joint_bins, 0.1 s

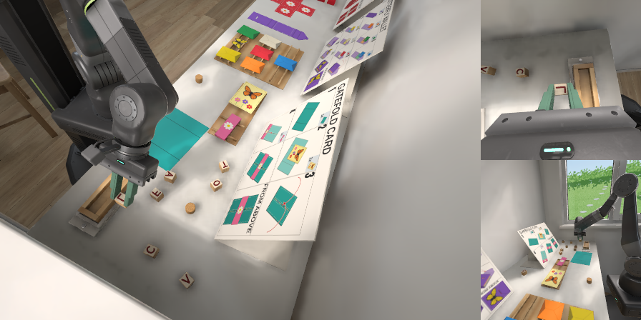R joints 34 22 100 -38 51 90, 352 -391 78, -10 -52 -85, -98 19 0, 25. Torso joints 227. Base. Camera 585 -544 622, 0 53 -85, 96 25 15

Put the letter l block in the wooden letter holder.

132 121 135 128 126 125 29 128 128 128 128
